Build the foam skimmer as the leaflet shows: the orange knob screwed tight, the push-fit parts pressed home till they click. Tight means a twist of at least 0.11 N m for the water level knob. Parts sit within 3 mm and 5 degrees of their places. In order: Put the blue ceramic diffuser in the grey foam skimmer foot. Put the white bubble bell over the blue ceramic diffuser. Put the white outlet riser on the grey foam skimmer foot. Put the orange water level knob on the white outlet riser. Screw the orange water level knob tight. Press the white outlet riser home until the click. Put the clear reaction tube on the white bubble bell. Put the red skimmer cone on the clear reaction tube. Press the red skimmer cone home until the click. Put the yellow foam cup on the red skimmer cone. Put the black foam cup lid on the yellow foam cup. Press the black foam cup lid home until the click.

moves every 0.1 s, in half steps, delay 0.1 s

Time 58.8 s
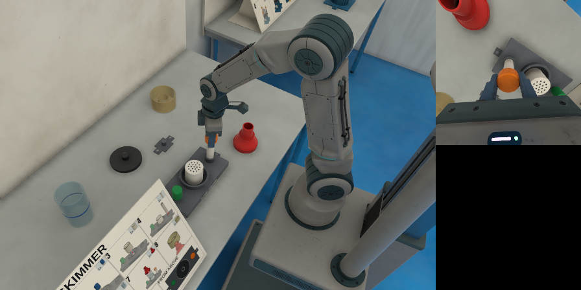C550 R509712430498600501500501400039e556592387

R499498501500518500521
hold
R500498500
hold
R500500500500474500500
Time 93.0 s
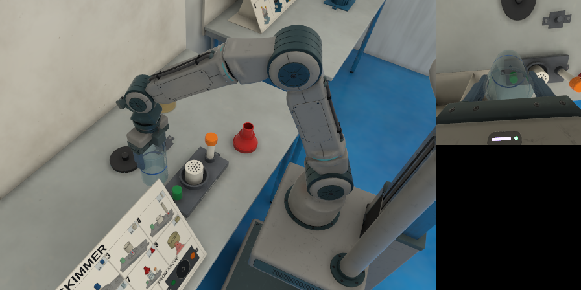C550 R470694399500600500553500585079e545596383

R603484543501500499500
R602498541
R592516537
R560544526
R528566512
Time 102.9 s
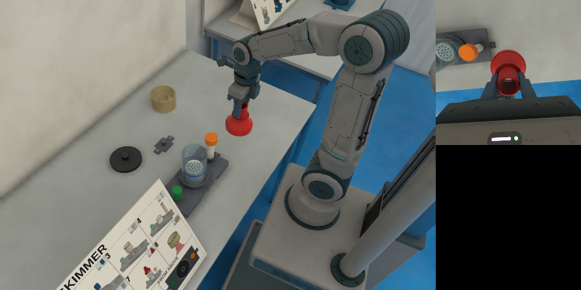C550 R530691443501600501553498585038e580587386

R420456424
R419464422
R418474421
R418482421
R422498423
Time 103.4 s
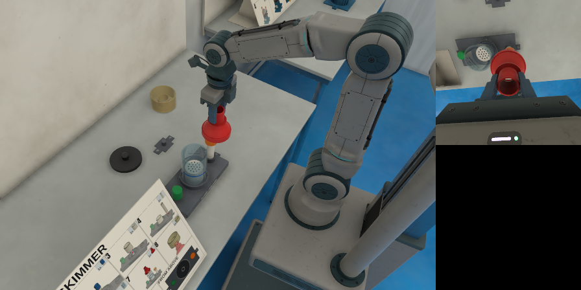C550 R511680424501600501553498585038e580587383

R430516431499500501500
R453534456
R479542481
R496530496
R501512499
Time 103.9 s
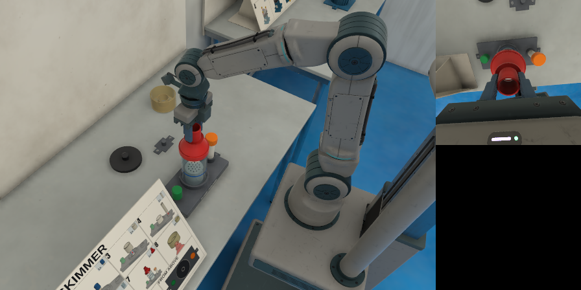C550 R496684410501600501553499585038e571588384

hold
hold
hold
R501502501
R501504501
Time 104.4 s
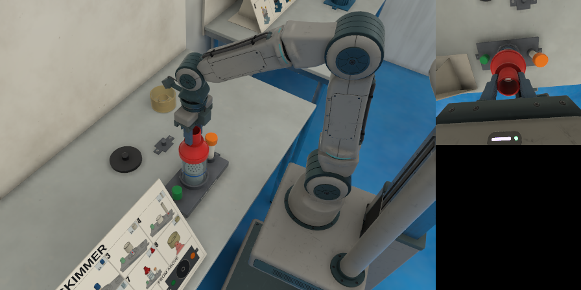C550 R496686410501600501553499585038e571588384

R504506502
R503508500
R501510501
R500510500
R500510500
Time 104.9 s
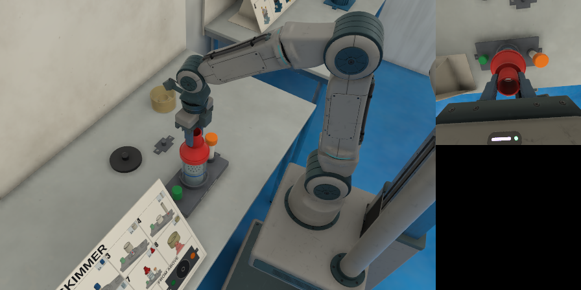C550 R497688410501600501553499585038e570588384

R500510500
R500510500500500500510
R500506500500500500507
hold
hold
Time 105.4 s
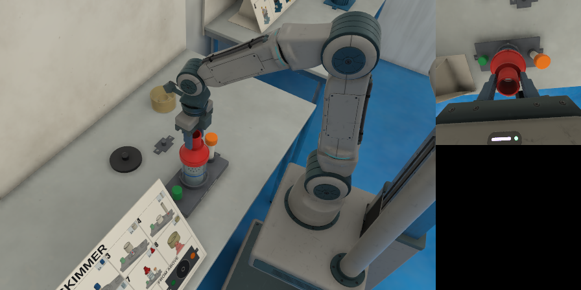C550 R497690410501600501553499585045e569589384

R500504500
R500508500
R500512500
R500512500
R500512500
R500514500
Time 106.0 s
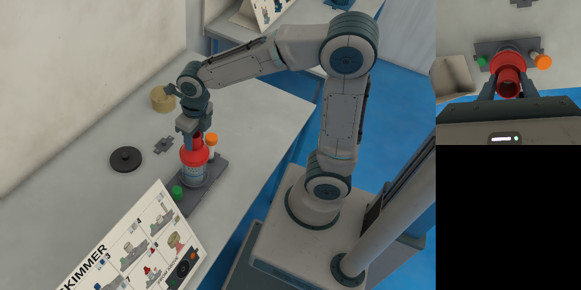C550 R497692410501600501553499585045e568589384

R500518500
R500522500
hold
hold
hold
R500484500
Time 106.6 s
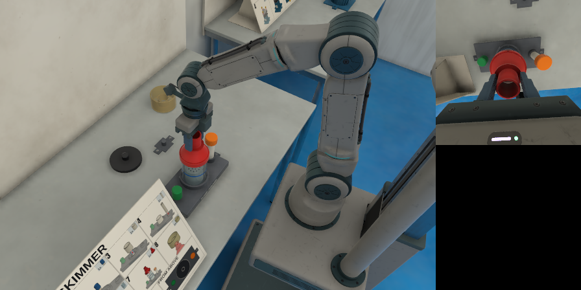C550 R497692410500600501553499585045e568589384

R500446503
R497416506
R497418514500500500540
R482450545500500500540
R469486575500500500540
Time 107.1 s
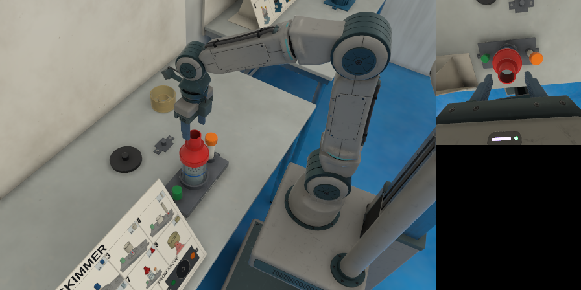C550 R496678412501600501553499585078e573588383

R462516596500500500525
R460532601
R461542599
R463548598500500500500
R462550596
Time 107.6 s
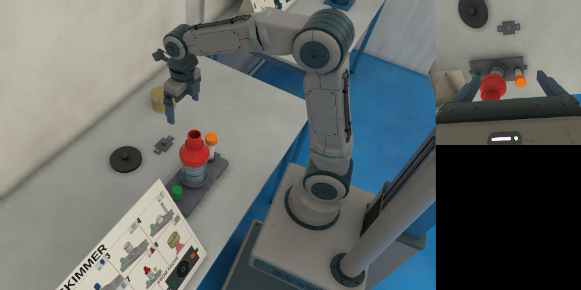C550 R487683435501600500553499585110e558592391

R462550596
R463552595
R463552595
R463552595
R463552595
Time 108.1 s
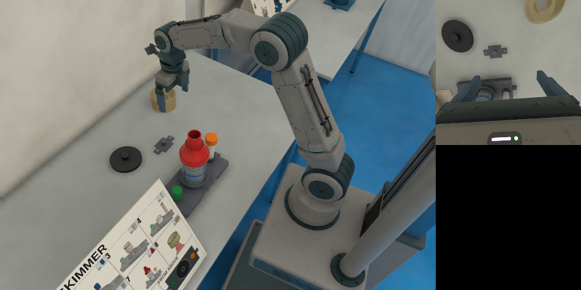C550 R478696459502600500553499585110e541602405

R463554595
R462554594
R462554594
R463554592
R465556591
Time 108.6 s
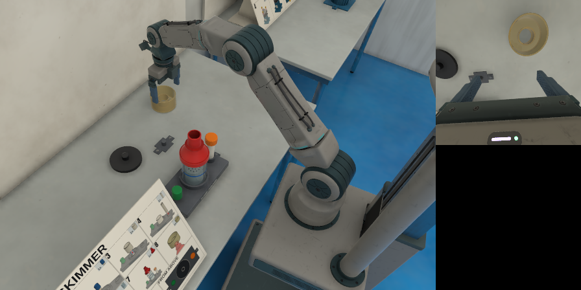C550 R468709483502600500553499585110e527620422

R466558587
R472554570
R481546550
R488528525
hold
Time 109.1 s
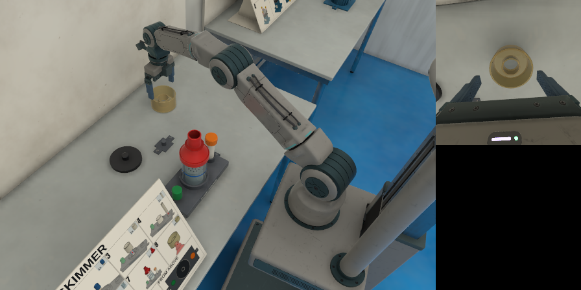C550 R462722500502600500553499585110e520644437

hold
hold
hold
R501524501
R504546502499500501500
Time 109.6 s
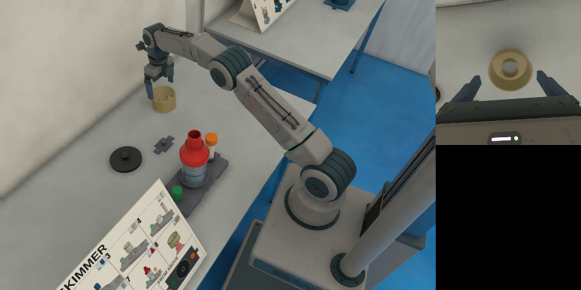C550 R461723501501600500553499585110e520646438

R504562502
R501554501
R500542500
R500530500
R500514500
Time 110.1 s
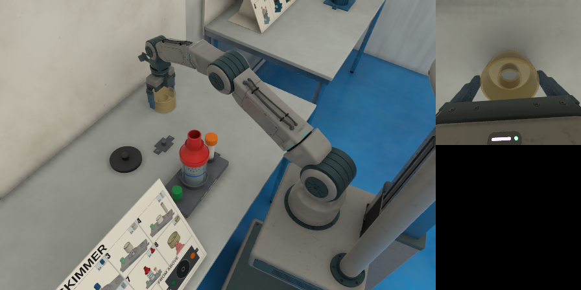C550 R462736501501600500553500585110e519651440

hold
hold
R500500500500500500460
R501500501500500500460
R500500500500500500460
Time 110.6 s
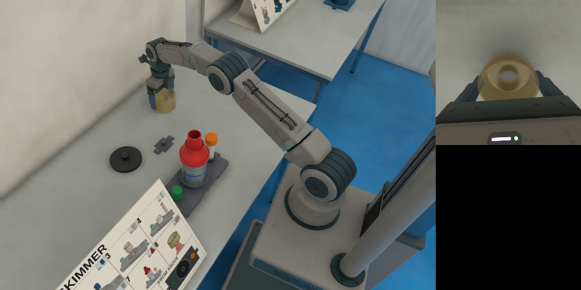C550 R462737501501600500553500585099e518652440

R500500500500500500490
R500500500500500500490
R500500500500500500490
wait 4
R505472490
R509444478
R517418454e513408455
R525416433
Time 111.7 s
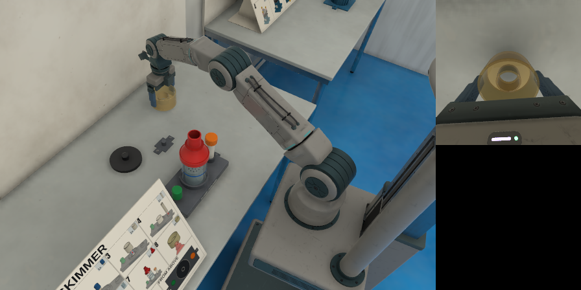C550 R463730498500600500553500585099e519647438

R529416420
R534420416
R534424413
R533428412
R533428409
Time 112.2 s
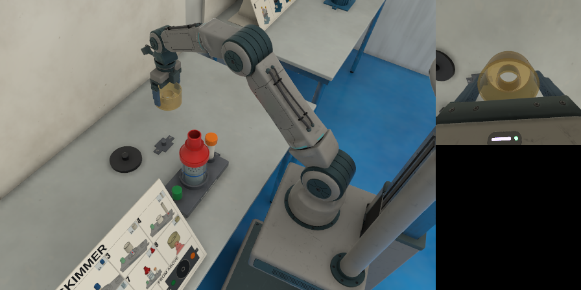C550 R471711478500600500553500585099e527621422

R534428411
R534428411
R534430411
R534430411
R535430409
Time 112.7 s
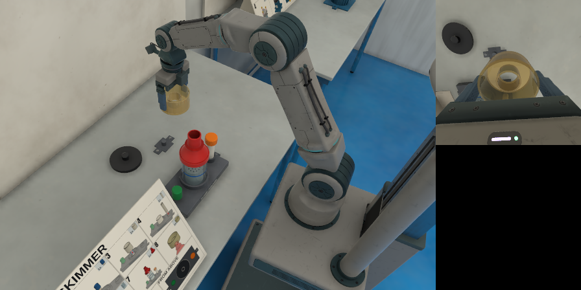C550 R479693456500600500553500585099e540603405

R535430409
R533430409
R533432409
R534434408
R536440403
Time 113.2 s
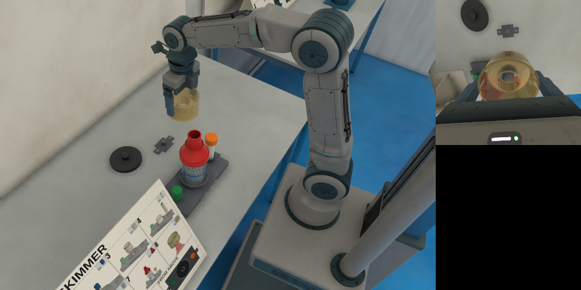C550 R488677433500600500553500585099e558592391

R537450402
R535476409
R531504422
R517530451
R506540478
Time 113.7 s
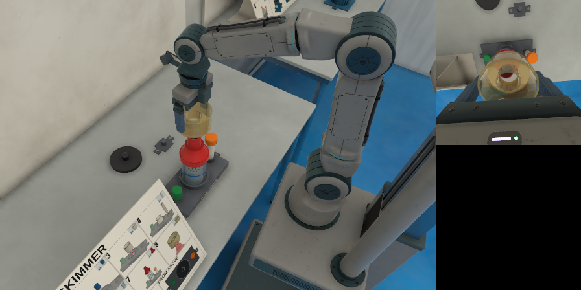C550 R496670411500600500553500585099e575587383

R502530496
hold
hold
hold
hold
R500500500
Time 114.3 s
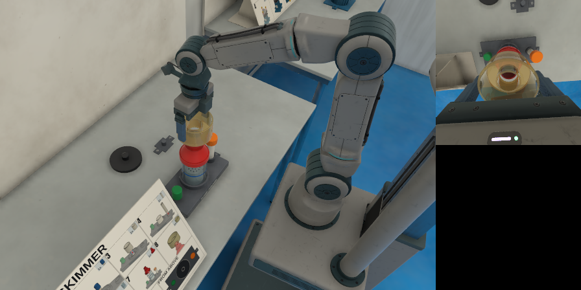C550 R497675410500600500553500585099e575587383

R499504501
R499508501
R499510501
R500510500
R500510500
R500510500
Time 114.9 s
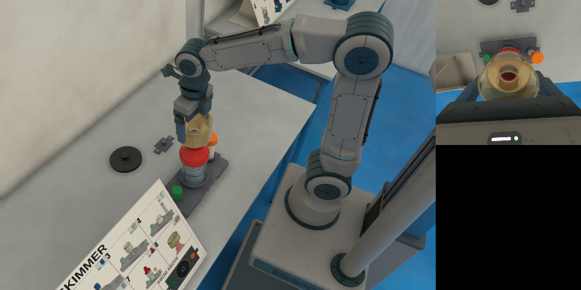C550 R496677410500600500553500585099e574588383

R500512500
R500512500
R500510500
R500510500
R500510500
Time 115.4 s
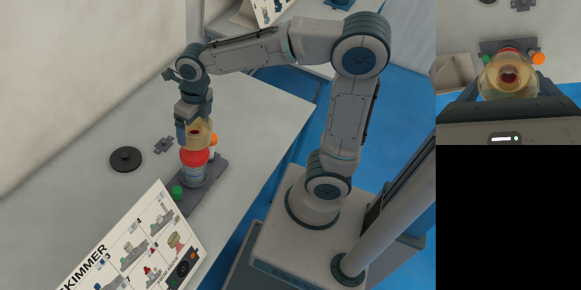C550 R496680410500600500553500585099e573588383

R500510500
R500510500
R500512500
R500512500
R500510500
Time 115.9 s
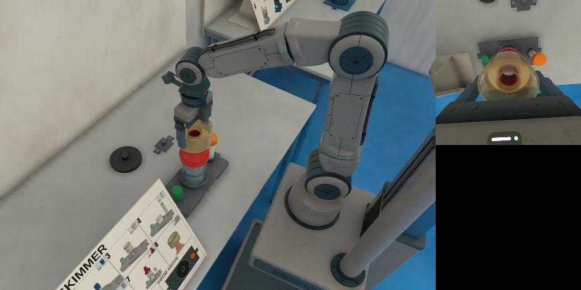C550 R496683410500600500553500585099e572588383

R501510501
R501510501
R500510500
R500510500
R500510500
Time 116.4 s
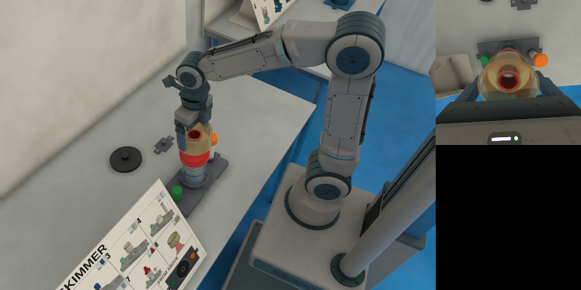C550 R496686410500600500553500585099e571588384

R500510500
R500510500
R500500500
hold
hold
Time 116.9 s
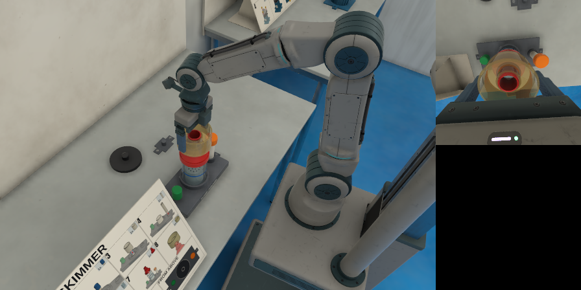C550 R496687410500600500553500585099e570588384

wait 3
R500502500
R500504500
hold
hold
R500506500500500500511
R500508500
hold
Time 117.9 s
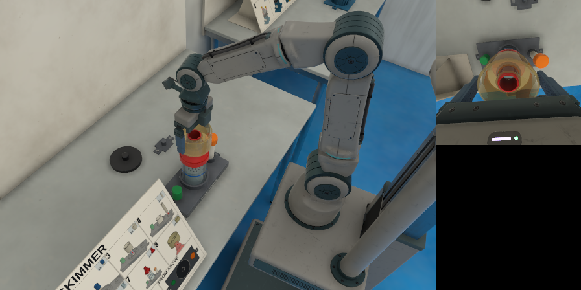C550 R496688410500600500553500585110e570588384

hold
hold
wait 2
R500470500
R499438501
R491418503
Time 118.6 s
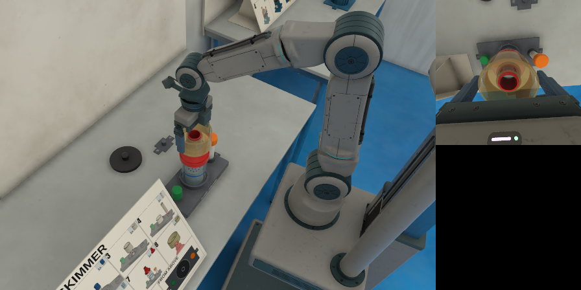C550 R496684410500600500553500585110e570588384

R479424506
R449460515
R423502526500500497460
R407540530500500497460
R404558530500500500460
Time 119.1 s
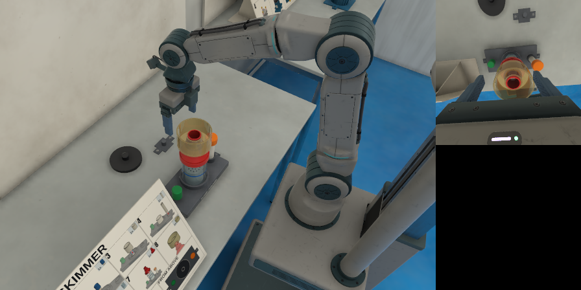C550 R485674414501600500553499585080e566589385

R411566528501500501470
R411570528
R413574527
R416578527
R418580527
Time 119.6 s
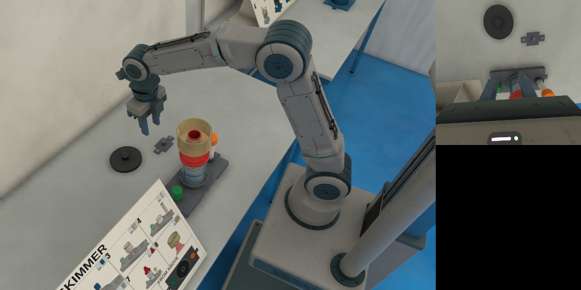C550 R463691421502600500553499585039e541599392

R420582526
R423584523
R429588523
R437594521
R446596518
